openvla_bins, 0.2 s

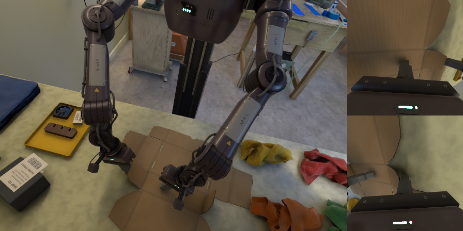R -165 208 763, 28 74 61, -90 -2 44, 0. L -34 255 742, -50 46 73, -79 -58 -17, 0. Base. Camera 741, 12 -66 -74

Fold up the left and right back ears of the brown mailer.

128 129 129 128 128 128 0 127 129 129 128 128 128 1 128 128 128
